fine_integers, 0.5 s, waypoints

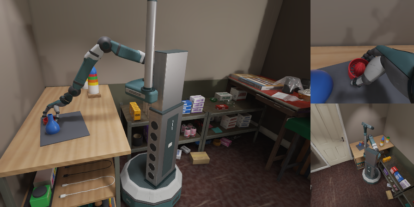R 383 600 830, -21 45 -87, 90 43 0, 73, tips 15 3 125, 21 91 126, 4 90 125. Base. Camera -735 936 1403, 57 -72 -40, -76 -64 6
38310,60027,83002,-14308,-22587,-3849,7303,1529,253,12457,2061,9066,12572,396,9045,12545,0,0,0

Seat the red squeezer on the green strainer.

38306,60031,83004,-14320,-22588,-3850,7471,1506,-75,12458,2158,8955,12567,397,9089,12545,-1,1,4
